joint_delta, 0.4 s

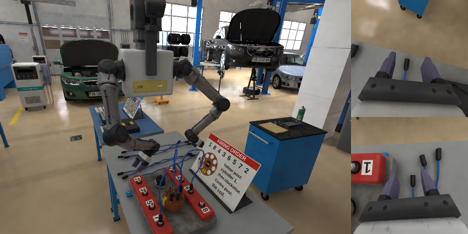R joints 40 4 -132 89 42 -105 15, 166 -121 87, 19 -69 -70, -96 -27 0, 51. L joints 23 53 -115 103 21 -89 18, 52 426 87, -15 69 -70, 98 21 0, 61. Torso joints 681. Base. Camera 1182 -300 849, -85 37 -37, 38 92 4

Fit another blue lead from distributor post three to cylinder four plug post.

R480477495444508483491500 L491465505456524468498500 B500500500
